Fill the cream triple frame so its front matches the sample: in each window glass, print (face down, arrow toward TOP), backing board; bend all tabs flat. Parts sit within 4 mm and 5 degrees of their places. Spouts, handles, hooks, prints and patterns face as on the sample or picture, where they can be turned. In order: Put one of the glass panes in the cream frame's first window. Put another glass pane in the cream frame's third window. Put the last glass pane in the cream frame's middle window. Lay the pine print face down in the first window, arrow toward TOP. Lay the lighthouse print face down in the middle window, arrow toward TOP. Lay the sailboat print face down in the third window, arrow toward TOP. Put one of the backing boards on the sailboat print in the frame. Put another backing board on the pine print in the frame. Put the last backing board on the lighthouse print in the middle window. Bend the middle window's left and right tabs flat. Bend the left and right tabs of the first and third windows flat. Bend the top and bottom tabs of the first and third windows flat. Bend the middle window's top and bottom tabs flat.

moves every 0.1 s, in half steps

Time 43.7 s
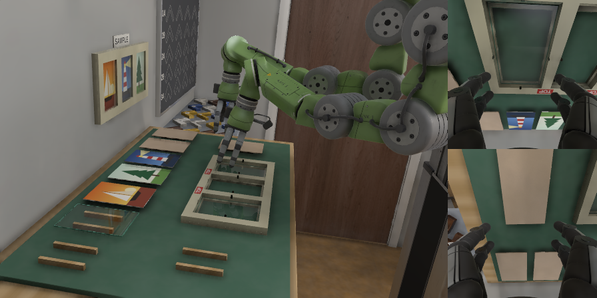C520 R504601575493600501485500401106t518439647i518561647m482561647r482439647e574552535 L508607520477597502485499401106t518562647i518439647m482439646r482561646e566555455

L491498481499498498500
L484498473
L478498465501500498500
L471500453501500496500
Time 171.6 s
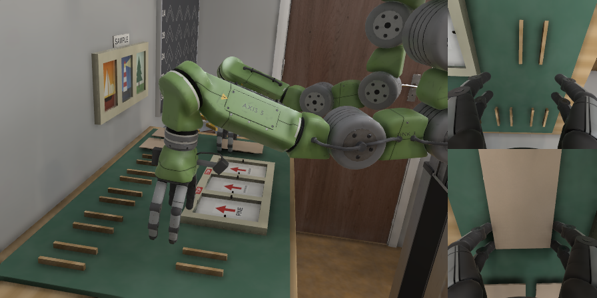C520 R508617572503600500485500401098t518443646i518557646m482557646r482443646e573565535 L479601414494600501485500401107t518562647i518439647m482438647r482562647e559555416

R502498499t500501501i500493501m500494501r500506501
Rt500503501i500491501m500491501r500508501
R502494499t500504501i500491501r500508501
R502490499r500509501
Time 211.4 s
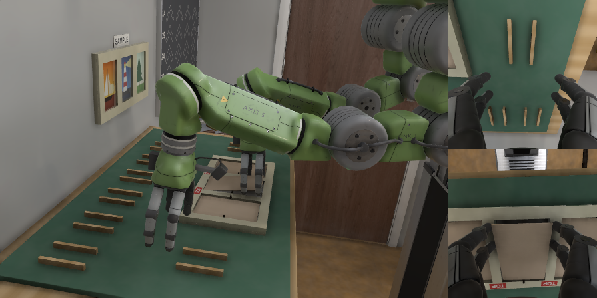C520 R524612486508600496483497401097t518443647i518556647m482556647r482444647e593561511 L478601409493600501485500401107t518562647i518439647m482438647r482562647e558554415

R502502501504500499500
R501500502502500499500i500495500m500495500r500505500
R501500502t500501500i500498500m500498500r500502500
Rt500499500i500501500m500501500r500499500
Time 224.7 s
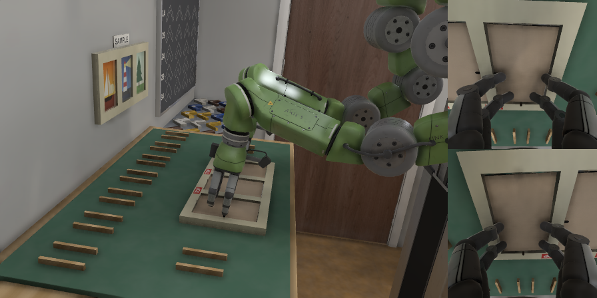C520 R513613520486599503483500402059t518462647i518537646m482537647r482463647e597569516 L503613458486599502483499401058t518539647i518464646m482477645r482521645e580560423

hold
Lt500497500m500488501r500514501
Lt500498500i500498500m500485501r500517501
Lr500514501
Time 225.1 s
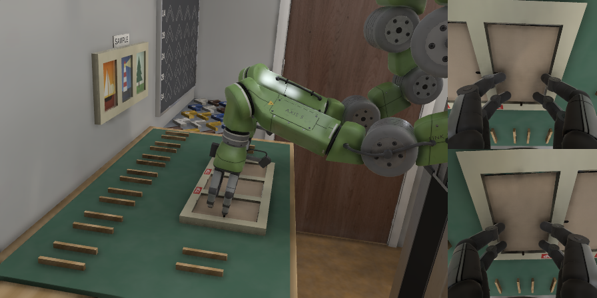C520 R513613520486599502483500402057t518465647i518537646m482537647r482463647e597569516 L503612458486599502483499401058t518538647i518464646m482469646r482531646e580560423

R502498501t500498500i500501500m500501500r500498500 Lt500498500
R502496501t500495500i500503500m500503500r500497500 L502498501t500501500i500496500m500495500r500505500
R502494501 L501496502502500501500t500502500
hold
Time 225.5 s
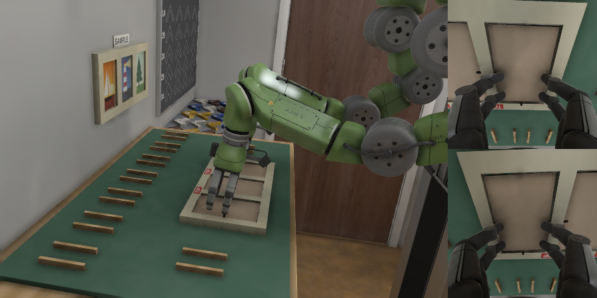C520 R513612520486599502483500402063t518461647i518539646m482539647r482461647e597569516 L503612458486599502483500401062t518539647i518461646m482461646r482539646e580560423

hold
R502504499 L502504499
R502508499t500498500i500502500m500502500r500498500 L502510499t500502500i500498500m500498500r500502500
R502512501 L502512499t500502500m500497500
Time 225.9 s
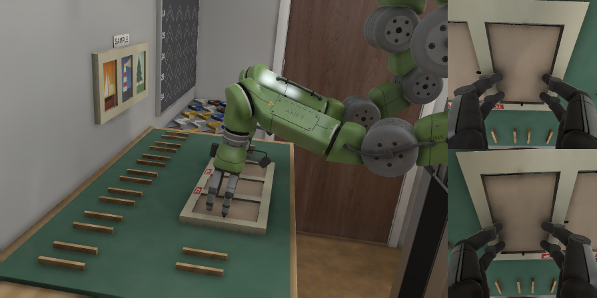C520 R514613520486599502483500402063t518460647i518539646m482540647r482460647e597569516 L503613458486599503483500401065t518540647i518459646m482460646r482540646e580561423

R502514501t500498500i500503501r500498500 L502514499t500502500
R501514498t500498500i500504501 L501516498t500502500i500499500
R501514498i500505501 L501516498t500502500
R501514498i500506501 L501514498
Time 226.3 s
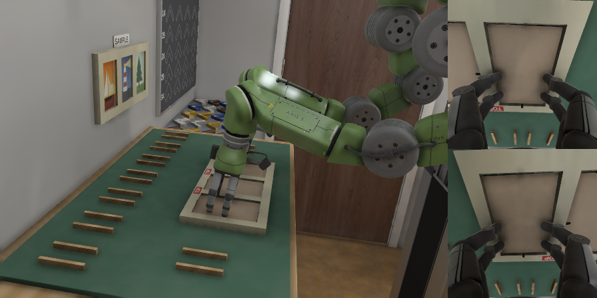C520 R514614520486599503483500402064t518459646i518538646m482542647r482458647e597570516 L503614458486599503483501401067t518541646i518459646m482458646r482541646e580561423

Rt500498501i500507501 Li500498501
R501510498i500508501 L501510498
R501502498 L501502498t500502501i500498502
R501486498i500509501 L501486498
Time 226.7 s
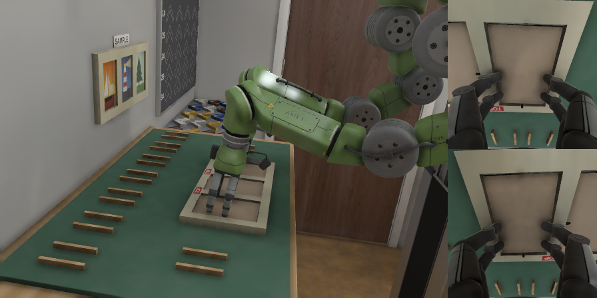C520 R514614520487599503483500402064t518458647i518539647m482542647r482458647e597570516 L503614458486599503483501401068t518542646i518458646m482458646r482541646e580561423

R501470498t500497500i500511500m500502500r500498500 L501470498t500503500i500496501m500498500r500503500
R502464499t500493500i500512499m500507500r500493500 L500464500t500507500i500492500m500493501r500508501
R504470499t500489500i500510499m500513500r500487500 L504472499t500511499i500488499m500487500r500513500
R504484499t500485500i500512500m500516500r500484500 L504484499t500515500i500485499m500484500r500516500
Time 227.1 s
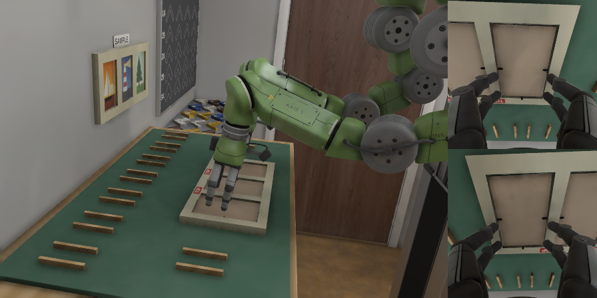C520 R513608520486599502483500402086t518451647i518552646m482548647r482452647e596567516 L503608458486599503483500401083t518550647i518450647m482451647r482549647e580559423

Rt500485500i500514500m500518500r500482500 Lt500515500i500483499m500482499r500518499
Rt500482499i500516500m500518499r500482500 Lt500518500i500482500m500482500r500518500
Rt500487500i500514500m500515499r500485500 Lt500511501i500486500m500486500r500515500
Ri500508500 Lt500506500m500492500
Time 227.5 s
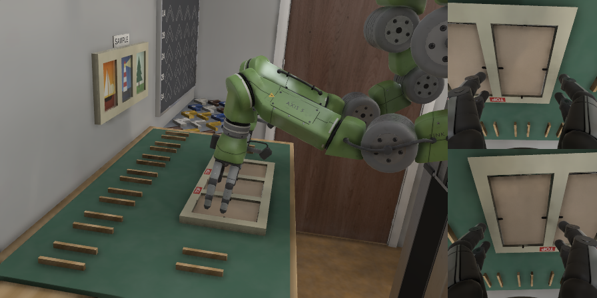C520 R513608520486599502483500402126t518429647i518571647m482570647r482429647e596567516 L503607458486599503483500401126t518571647i518428647m482429647r482571647e580559423

Rt500496500m500504500 Lt500504499
Rt500498500 Lt500502499
hold
R502498501500494500500 L502500501500508500500
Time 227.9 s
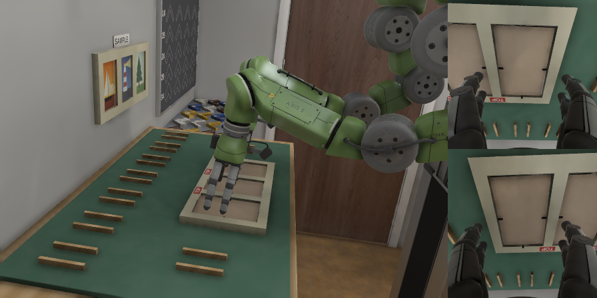C520 R514607520486599502483500402126t518425647i518574647m482574646r482426647e596567516 L503607458486599503483500401126t518574646i518426647m482426647r482574647e580559423

R500498500502480499500 L502500501498520499500
R500500500506460500500 L501498498494538500500
R502500499509440498500 L501498498491560502500
R502498499511424499500 L502500499489578503500
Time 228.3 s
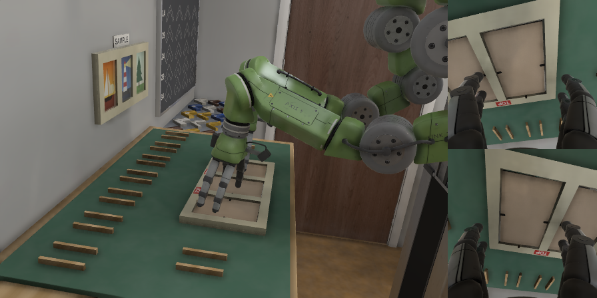C520 R514608520487599502510504401126t518426647i518574647m482574647r482426647e596568516 L503607458487599503457497410126t518574646i518426647m482426647r482574647e580560424

R502498499513412499500 L502500501489588503500
R502500501513404497500 L502498501487594503500
R502500501513402497500 L502498499487596503500
R502500501513406497500 L502500501487594503500
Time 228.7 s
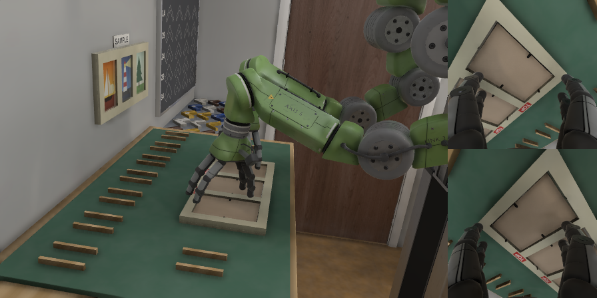C520 R514607520487599502571511430126t518426647i518574647m482574647r482426647e595571516 L503607458486599503410489457126t518574646i518426647m482426647r482574647e579563424

R501498498513414499500 L502500501487588503500
R502498499511428499500 L502498499489574501500
R502498499506446500500 L502498499493552502500
R502500499504466499500 L502498499496532501500
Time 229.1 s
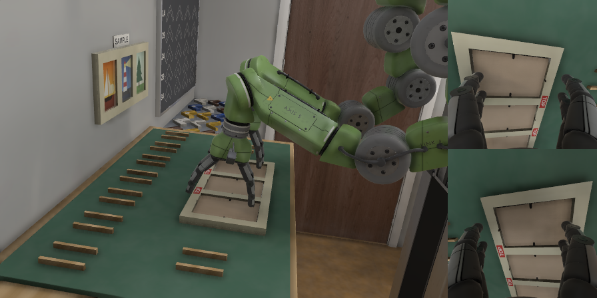C520 R513607520486599502596514477126t518426647i518574647m482574647r482426647e594573516 L503607458486599503402486510126t518574646i518426647m482426647r482574647e579565424

hold
L502500501500504500500
hold
hold
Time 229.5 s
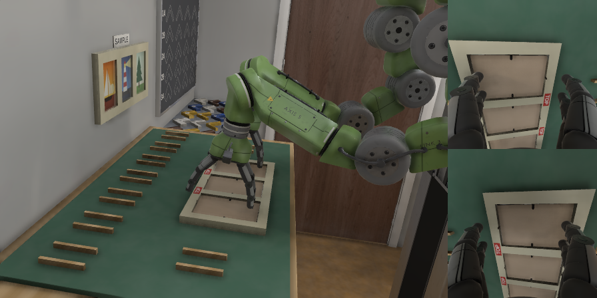C520 R513607520486599503598514483126t518426647i518574647m482574647r482426647e594574516 L503607458486599503402486517126t518574646i518426647m482426647r482574647e578565424

Lt500502499i500499499m500499499r500501499
Lt500508496i500492496m500492496r500508496
Lt500518490i500482490m500482490r500518490
Lt500523484i500476485m500476485r500524485
Lt500520485i500479486m500479486r500520486
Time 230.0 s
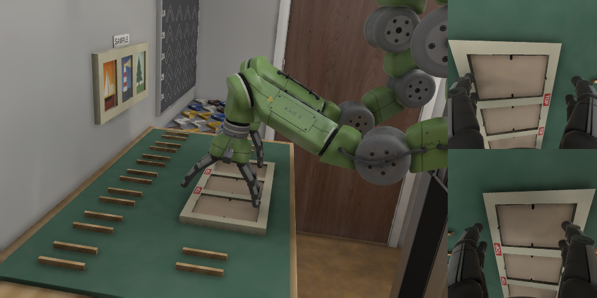C520 R513607520486599503598514483126t518426647i518574647m482574647r482426647e594574516 L503607458486599503402486517126t518591637i518411638m482410638r482590638e578565424

Lt500510490i500487490m500487490
hold
hold
hold
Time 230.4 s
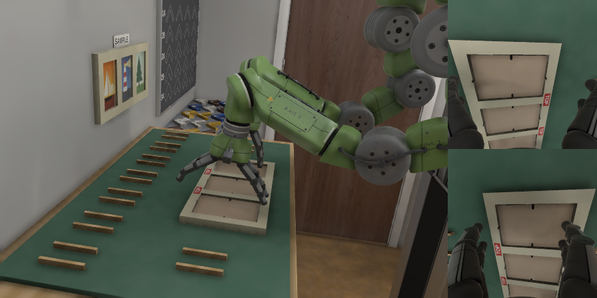C520 R513607520486599503598514483126t518426647i518574647m482574647r482426647e594574516 L503607458486599503402486517126t518600627i518399629m482398629r482602629e578565424

Rt500499499i500501499m500501499r500499499 Lr500501499
Rt500493495i500508496m500508496r500492496
Rt500483489i500518490m500518490r500482490
Rt500478484i500524485m500524485r500476485
Rt500481485i500521485m500521485r500479485
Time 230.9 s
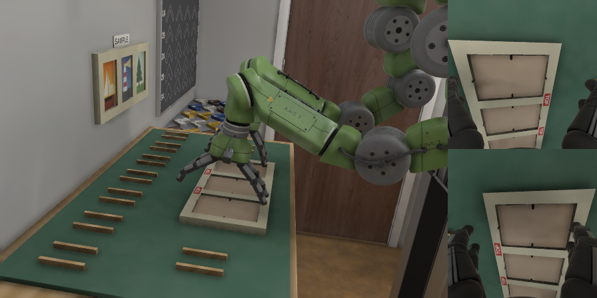C520 R513607520486599503598514483126t518410637i518590638m482590638r482410638e594574516 L503607458486599503402486517126t518600627i518399629m482398629r482602629e578565424

Ri500513490m500513490
hold
hold
hold
Rt500505504i500494504m500494504r500506504 Lt500494505i500506504m500506504r500494504
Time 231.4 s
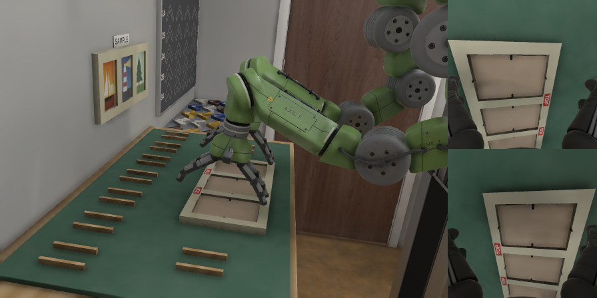C520 R513607520486599503598514483126t518399627i518602629m482602628r482398629e594574516 L503607458486599503402486517126t518600627i518399629m482398629r482602629e578565424

R502498499498500499500t500511509i500488508m500488508r500512508 L504500501501500498500t500489510i500512508m500512508r500488508
R505500495495498497500t500512509i500487508m500487508r500513508 L508500502503500495500t500488510i500513508m500513508r500487508
R508500492493498494500t500503502i500497502m500497502r500503502 L509500504506500493500t500498502i500504503m500504503r500496503
R509500490491500494500t500510506i500485508m500485508r500515508 L511500505506500491500t500488506i500519509m500519509r500481509
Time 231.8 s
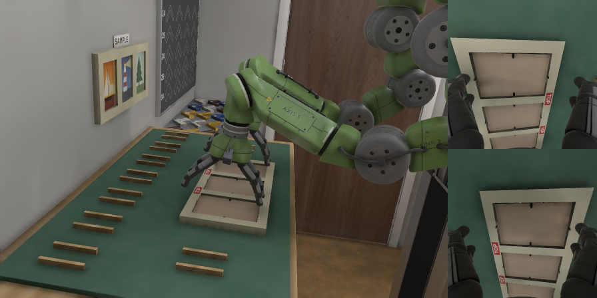C520 R514608519489599499598511483126t518410635i518591636m482591636r482409636e593573516 L504608459490599505402489517126t518589637i518410637m482409636r482590636e578565424

R509500490489500493500t500503503i500496503m500496503r500504503 L511500505507500489500t500497501i500506503m500506503r500494503
R509502490487500493500 L513502507509502490500t500488506i500519508m500519508r500481508e491502502
R509502488487500493500t500503502i500491504m500491504r500509504 L513502507509502490500t500503499i500494497m500494498r500506498e491506502
R509502490489498493500t500499500i500502499m500501499r500498499 L511500505507500489500t500500501i500503502m500503502r500497502
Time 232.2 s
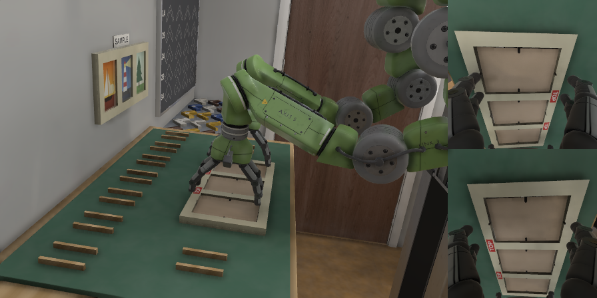C520 R516608516494599491598504482126t518414639i518584640m482584640r482416640e593570516 L506608461497599511402495517126t518581641i518423643m482422643r482577643e577565424

R508500492491498494500t500499499i500503498r500497498 L509500504506500491500t500506498i500490496m500491496r500510496
R506504493495500497500t500498499 L509506504504500493500i500494497r500506497
R505508495497500497500 L506508502
R502514499 L504514501t500501499i500497498m500497498
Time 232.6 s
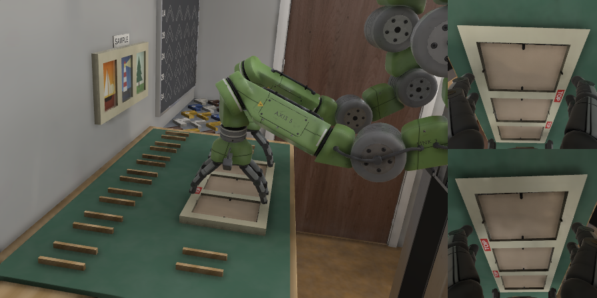C520 R517609515498599487599500483126t518413639i518587639m482586639r482413639e592569517 L508609461502599513401500517126t518587639i518415639m482414639r482586639e576564424

R502518501 L502520501
R502518499 L502518501
R502512499 L501510498
hold
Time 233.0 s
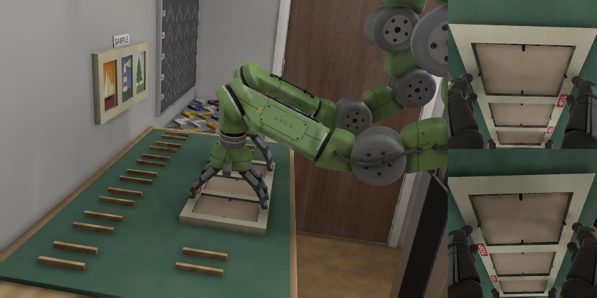C520 R517613515498599486599500483126t518413639i518587638m482586639r482413638e592571517 L508613461502599513401500517126t518587639i518413639m482413638r482587639e576566424

hold
R502500501 L502500501
Rt500507505i500495504m500496504r500505504 Lt500493505i500505504m500505504r500493505
Rt500513508i500489507m500490507r500511507 Lt500488508i500511507m500511507r500487508
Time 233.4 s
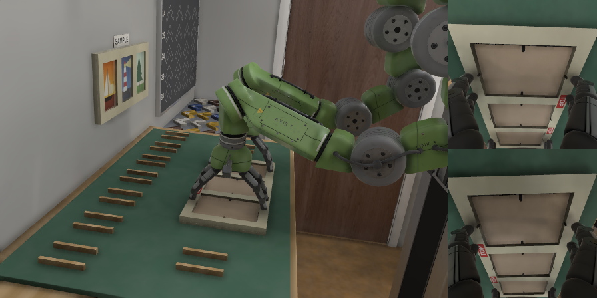C520 R517613515498599486599500483126t518417641i518585640m482585640r482415640e593571517 L508613462502599513401500517126t518583641i518415640m482415640r482584641e576566424

Rt500513507i500488508m500488508r500512508 Lt500487507i500512507m500512507r500485507
Rt500502501i500487505m500485505r500513505 Lt500496502i500514505m500513505r500485504
Rt500497497i500499500m500485502r500513502 Lt500503497i500501500m500512502r500487501
Rt500498498i500495502m500494501r500506501 Lt500504497m500508501r500495500
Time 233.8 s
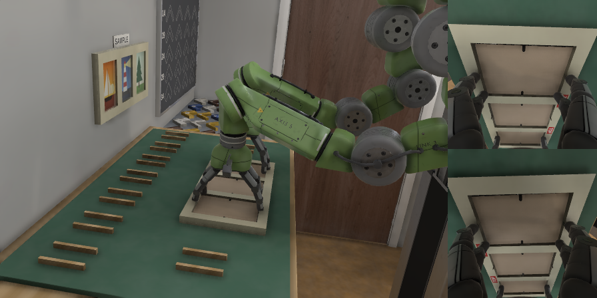C520 R517613515498599486599500483126t518419643i518579644m482566647r482432647e592571517 L508613461502599513401500517126t518580643i518422644m482431646r482565647e576566424

Rt500505502i500488505m500495503r500506503 Lm500506500r500496500
Rt500508504i500485506m500496503r500506503 Lt500493503i500507503m500509502r500492501
Rt500508504i500484505m500493502r500507502 Lt500478509i500529509m500530503r500469502
Rt500509504i500486503m500493500r500507500 Lt500470509i500541509m500539500r500461499
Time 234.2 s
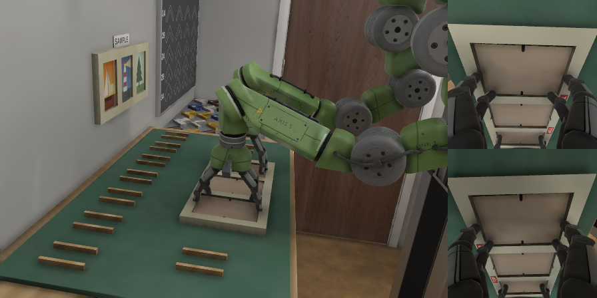C520 R517613515498599486599500483126t518424645i518570647m482562650r482438649e592571517 L508613462502599513401500517126t518572647i518429647m482451649r482547649e576566424

R502500499t500509504m500494500r500505500 Lt500480507i500530508m500524500r500477500
Ri500490502r500504500 Lt500483501i500521501m500503500r500499501
Rt500507502i500492501m500497499 Lt500501496i500490495m500473499r500528499
Rt500506502i500493501r500503500 Lt500508495i500483493m500470498r500531498
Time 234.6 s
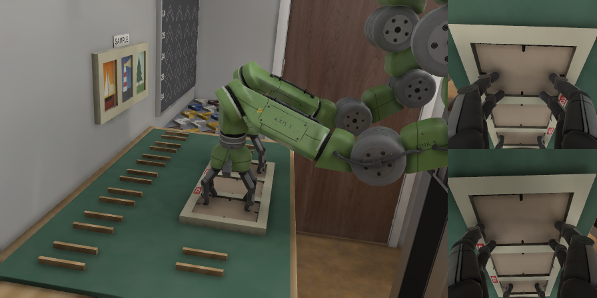C520 R517613515498599486599500483117t518429647i518562648m482556649r482443649e592571517 L508613462503599513401500517090t518555649i518449649m482453649r482547649e576566424

Rt500507501i500493500m500497499 Lt500510497i500481494
Rt500507501i500492500m500497499r500504499 L502498499i500491498
Rt500508501i500492500m500497500r500505499 Li500498500
R502498501t500509500i500493500m500496500r500505499 Li500501501
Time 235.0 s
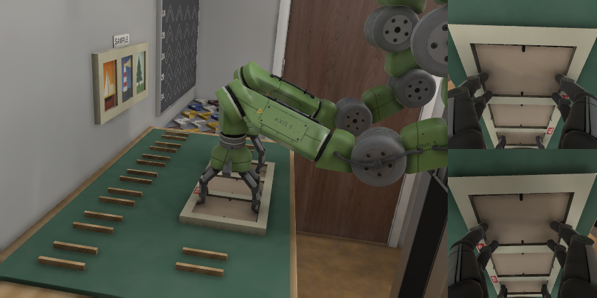C520 R517613515498599486599500483102t518436648i518554648m482552648r482448648e593571517 L508613461502599513401500517111t518563647i518436646m482438647r482563646e576566424

Rt500503498i500508498m500510498r500490498
Rt500497498i500512498m500514498r500486498 L502498501t500502500i500499501m500498500r500502500
R502494499t500495499 L502492501t500503500i500498500m500497500r500503500
L502490501
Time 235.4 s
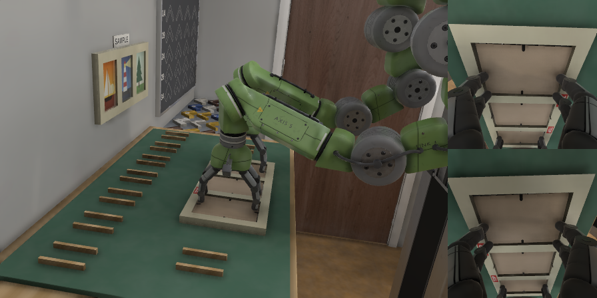C520 R517612515498599486599500483113t518435647i518564647m482565647r482436647e592571517 L508612462502599513401500517114t518565647i518435647m482435647r482565646e576566424

Rm500502500
R502502499i500501500 L502502499
R502506501r500499500 L502508499
R502510501 L500510500
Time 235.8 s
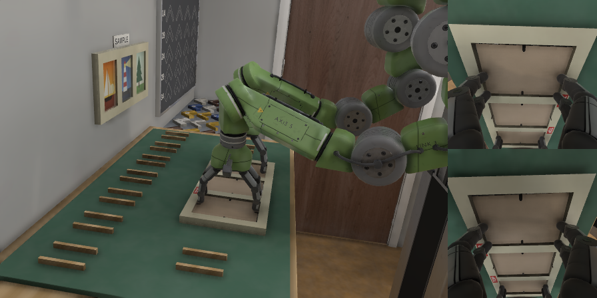C520 R517613515498599486599500483115t518434647i518565646m482566647r482435646e593571517 L508613461502599513401500517115t518566647i518434646m482434647r482566646e576566424

R502510501 L500510500
R502512499 L502510501
R502514499 L502514499
R502516499 L504516499
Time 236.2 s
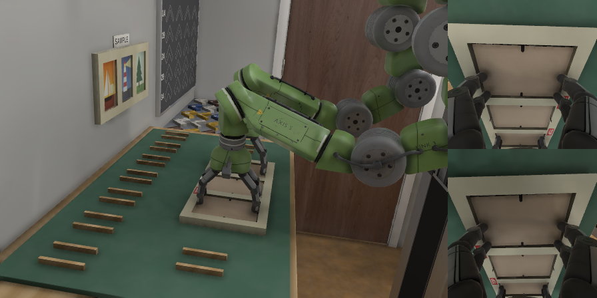C520 R517614515497599487599500483115t518435647i518566646m482566647r482434646e593572517 L507614462502599513401500517116t518566647i518434646m482434647r482566646e576566424

R502516499 L504516499i500501501
Ri500499501 Lt500499500
R502510499 L502510499
R502498499 L502498499t500498500
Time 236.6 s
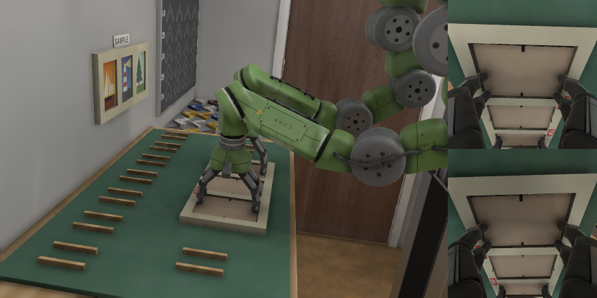C520 R517614515498599487599500483115t518435646i518566646m482566647r482434646e592572517 L508614462502599513401500517116t518567646i518434646m482434647r482566646e576566424

R502480499 L502480499i500501501
R502466501t500495500i500504501m500504500r500496500 L502464499t500503500i500496500m500496500r500504500
R502462501t500490499i500510499m500510499r500490499 L504462499t500510499i500490499m500490499r500510499
R504474499t500488497i500514496m500514496r500486496 L504474499t500514497i500485496m500486496r500514496
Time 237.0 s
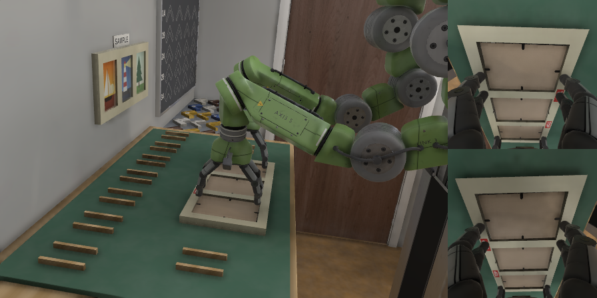C520 R517608515498599486599500483126t518427646i518573646m482573646r482427646e592569517 L508608462502599513401500517126t518573646i518427646m482427646r482573646e576564424

R502488499t500485493i500516492m500516492r500484493 Lt500517493i500484493m500484493r500516493
Rt500488493i500512493r500488493 Li500488493m500488493r500512493
R500498500t500492495 L500500500
Lt500502498r500503498
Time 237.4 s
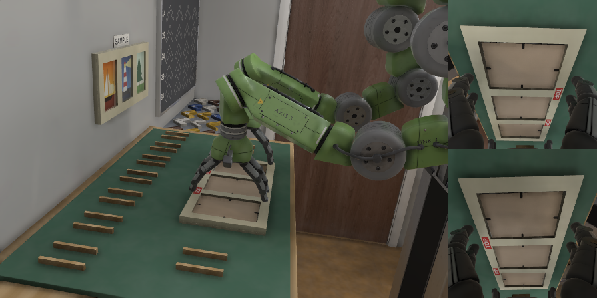C520 R517607515498599486599500483126t518414639i518586640m482585639r482414639e592568517 L508608462502599513401500517126t518587639i518414640m482414639r482586639e576563424

hold
hold
hold
R502500499
hold
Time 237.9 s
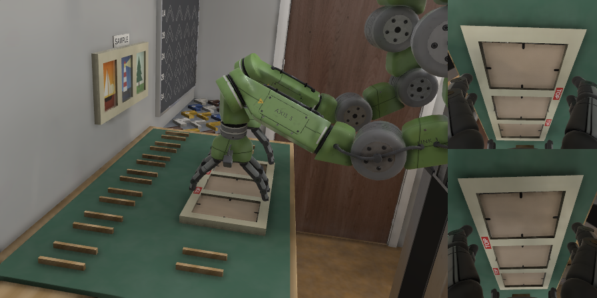C520 R517607515498599486599500483126t519413638i518587639m482586639r482413638e592568517 L508607462502599513401500517126t518587638i518413639m482413638r482587639e576563424

R501500498
hold
hold
R503498497 L502498499
R502498494 L501498496
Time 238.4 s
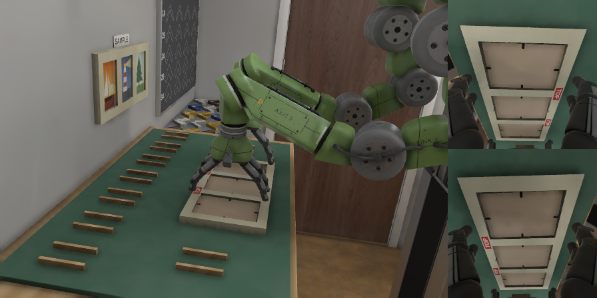C520 R517607514498599486599500483126t519413638i518587639m482586639r482413638e592568517 L508607462502599513401500517126t518587638i518413639m482413638r482587639e576563424

R500500485 L496496491
R498500477 L492496483
R497500464 L484494473
R496500453 L480492466
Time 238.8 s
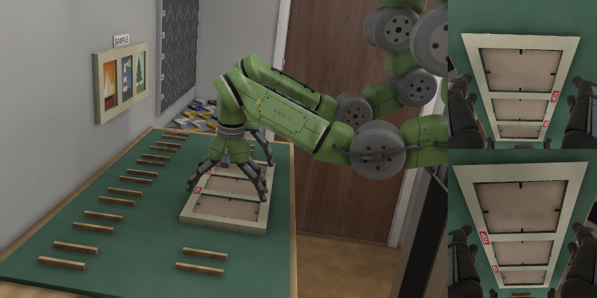C520 R516608510498599486599500483126t519413638i518587639m482586639r482413638e591568516 L506607458502599513401500517126t518587638i518413639m482413638r482587639e575563424

R493502447499502502500 L474488458
R490502442 L470488449
R491500440 L466486441
R491500440 L463486437
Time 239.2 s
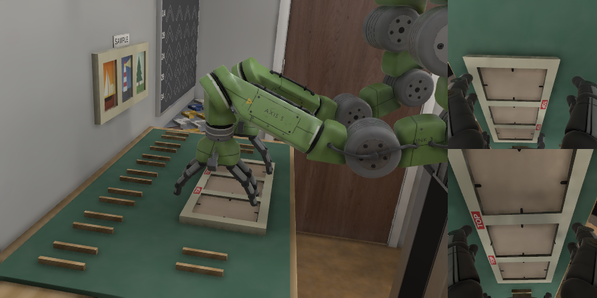C520 R514608498497599487598500482126t519413638i518587639m482587639r482413638e589568514 L499604448503599514401500517126t518587638i518413639m482413638r482587639e570561423

R492500442 L459484435
R493500447 L459484435
R497500458 L464486441
R498500468 L469488446
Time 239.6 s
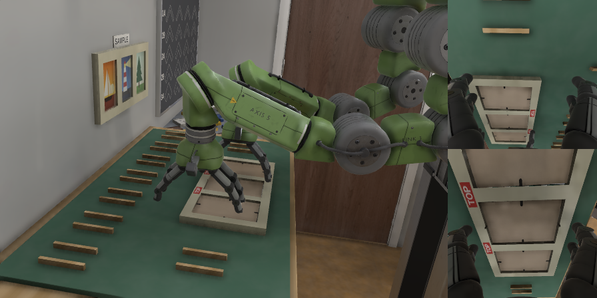C520 R512608487497599487598500482126t519413638i518587639m482587639r482413638e586568511 L490602434503599514401500517126t518587638i518413639m482413638r482587639e563558420

R499500481 L474488456
R500498492 L479490463
L484492473
R502500501 L489492480
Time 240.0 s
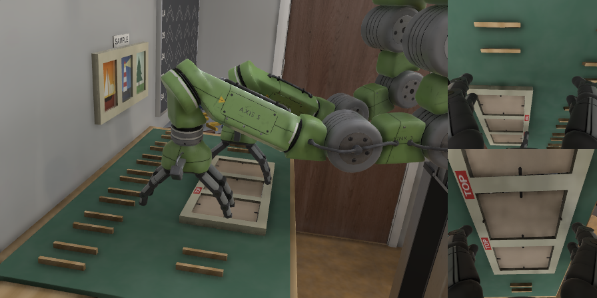C520 R512608484497599486598500482126t519413638i518587639m482587639r482413638e586567510 L485600426503599514401500517126t518587638i518413639m482413638r482587639e558557418

R502504501 L495496488
R502506501
R502514501
R504520501
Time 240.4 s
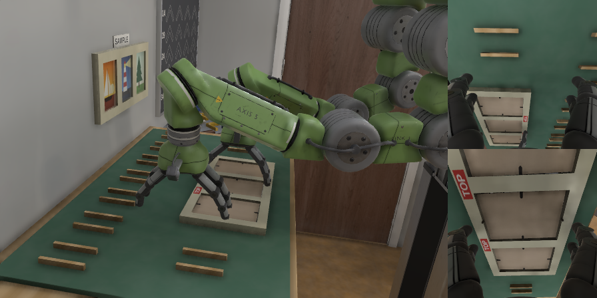C520 R512610484497599486598500482126t518413638i518587639m482587639r482413638e586568510 L484599424502599513401500517126t518587638i518413639m482413638r482587639e557556417

R504518501 L502498501
R502512501
hold
R502500501
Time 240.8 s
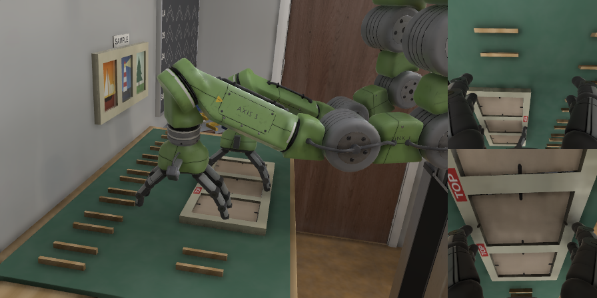C520 R512613484497599486598500482126t519413638i518587639m482587639r482413638e586570510 L483599424502599513401500517126t518587638i518413639m482413638r482587639e557556417

hold
Rt500506504i500494504m500496503r500504503
Rt500511507i500488507m500490506r500510506
Rt500512507i500487507m500489507r500511507
Rt500510505i500488505m500489506r500511506
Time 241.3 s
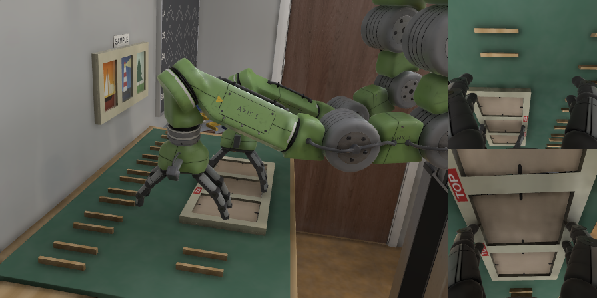C520 R512613484497599486598501482126t518421644i518580643m482578644r482422644e586570510 L484599424502599513401500517126t518587638i518413639m482413638r482587639e557556417

Rt500497497i500501499m500490503r500510503
Rt500495497m500490502r500510502
Rm500494500
Rm500495500r500505500
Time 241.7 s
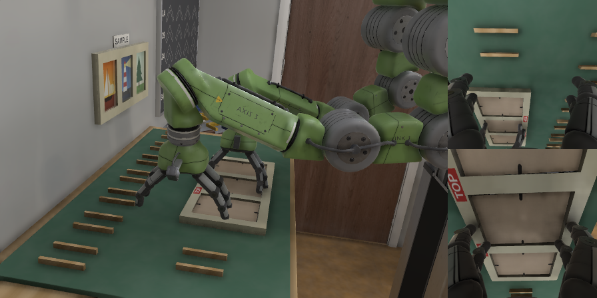C520 R512613484497599486598500482126t518417641i518581642m482567647r482433647e586570510 L483599424502599513401500517126t518587638i518413639m482413638r482587639e557556417

Rm500496500r500504500
Rt500519508i500481507m500481503r500519503
Rt500510506i500499501m500499500r500501500
Rt500510504m500501500r500499500
